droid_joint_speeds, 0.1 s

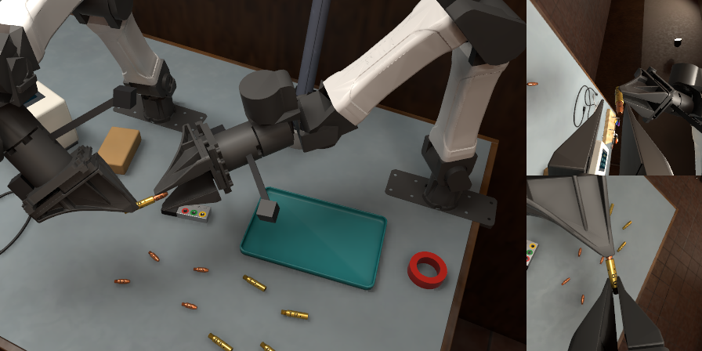R joints 10 24 67 77 53 58, 422 -103 210, 6 62 -78, 68 55 48, 8. L joints 56 4 130 -33 100 -101, 392 -66 205, 68 -71 -18, -3 -28 96, 26. Camera 740 208 736, -61 -24 -75, -38 93 1

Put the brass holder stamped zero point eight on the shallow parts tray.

[0.00, 0.00, 0.00, 0.00, 0.00, 0.00, 1.00, 0.00, -0.11, -0.30, 0.42, -0.01, 2.22, 0.65]
